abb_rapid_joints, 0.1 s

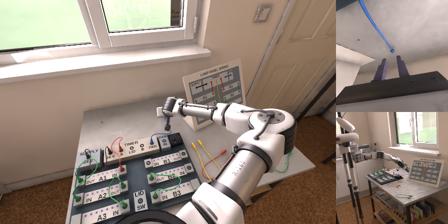R joints 69 97 -112 104 57 -42 -120, 835 -183 59, 61 -6 -79, 10 100 1, 26. Torso joints 589. Base. Camera 249 -23 655, 70 -20 -69, -28 -96 0
MoveAbsJ [68.7,97.3,-111.6,103.7,57.2,-41.6,-119.7], vmax, fine, tool0;
g_MoveTo 26.3;
Set_torso [588.9];
Set_base [0.0,0.0,0.0];

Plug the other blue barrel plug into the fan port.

MoveAbsJ [67.2,97.8,-112.1,101.9,60.8,-42.1,-122.0], vmax, fine, tool0;
